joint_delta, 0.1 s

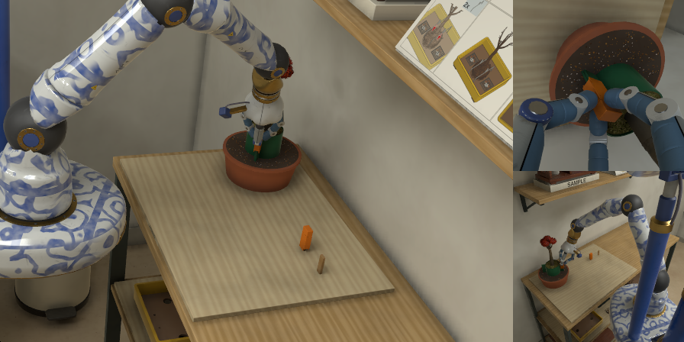R joints -7 34 31 99 4 38 -57, 473 341 149, 1 40 -92, 6 92 40, 9, tips 0 -10 146, 12 8 147, -12 7 146. Torso joints 584. Base. Camera 440 -1360 1071, 2 86 -51, 99 6 14

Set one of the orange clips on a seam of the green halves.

R523547528430476576400491t500507496i487493493m513496494
